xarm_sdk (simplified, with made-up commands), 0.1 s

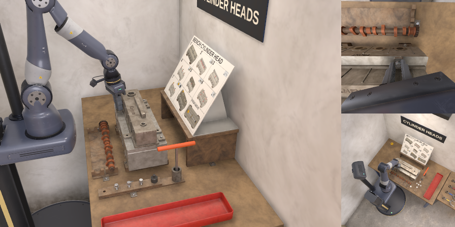R 379 27 127, 10 0 -100, -29 96 -3, 18. Base. Camera 261 -1239 793, 24 84 -49, 96 -28 -1
arm.set_servo_cartesian([379.5, 26.9, 126.7, -178.4, 5.3, -163.0])
arm.set_gripper_position(142)
base.move(0.0, 0.0, 0.0)

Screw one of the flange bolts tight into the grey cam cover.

arm.set_servo_cartesian([378.5, 27.4, 131.5, -176.8, 4.5, -145.9])
arm.set_gripper_position(204)
base.move(0.1, 0.0, 0.0)
